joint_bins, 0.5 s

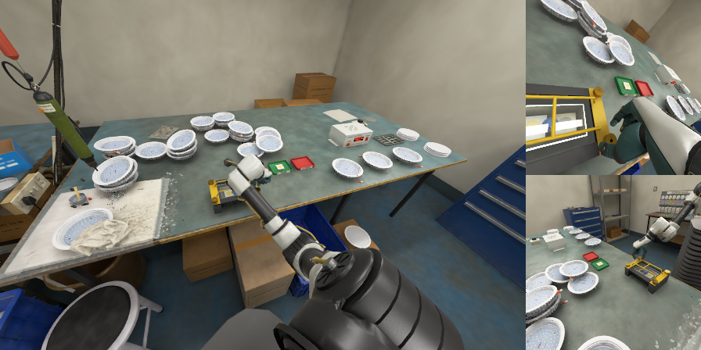R joints 22 26 98 -8 -98 59, 485 -461 86, 0 0 -100, 42 -91 0, 21, tips 20 21 125, 16 69 126, 6 43 74, -10 40 66, -21 39 60. Torso joints 296. Base. Head -45 38. Camera 92 -64 643, 51 -56 -66, -70 -71 5

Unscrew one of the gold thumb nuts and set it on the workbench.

142 104 119 103 126 118 46 128 128 128 128 128 128 128 128 128 128 128 128 128 128 128 128 128 128 128 128 128
